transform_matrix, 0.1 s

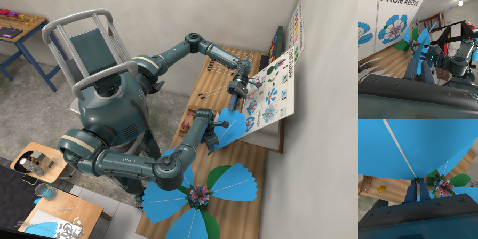R 424 92 1027, 26 -11 -96, 69 -68 26, 9. L 463 257 1151, 5 -87 -49, -49 -45 75, 17. Base. Camera 492 -365 1877, -26 53 -81, 92 40 -3
right matrix: 0.678 0.688 0.260 0.424 0.728 -0.676 -0.111 0.092 0.099 0.265 -0.959 1.027; gripper: 0.009
left matrix: 0.873 -0.486 0.048 0.463 -0.201 -0.446 -0.872 0.257 0.445 0.751 -0.487 1.151; gripper: 0.017
base: 0.000 0.000 0.000

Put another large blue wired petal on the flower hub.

right matrix: 0.691 0.678 0.251 0.426 0.716 -0.689 -0.112 0.089 0.097 0.257 -0.962 1.027; gripper: 0.000
left matrix: 0.871 -0.489 0.050 0.462 -0.205 -0.452 -0.868 0.280 0.447 0.746 -0.494 1.161
